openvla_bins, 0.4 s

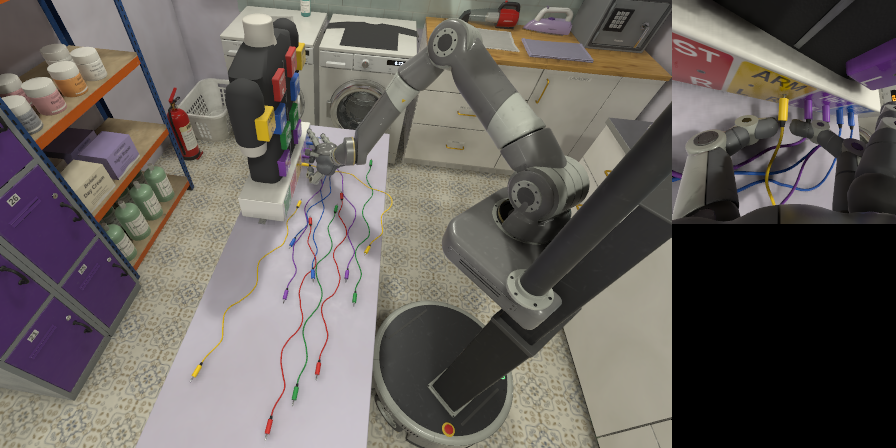R -99 -224 1294, -57 2 82, 14 -98 12, 13, tips 0 -19 158, 30 123 159, 0 17 160, -30 125 157. Base. Camera 887, 3 -64 -76

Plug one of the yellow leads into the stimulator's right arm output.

128 128 128 128 128 128 6 128 132 128 128 129 127 128 124 128 128 128 128 128 128 128
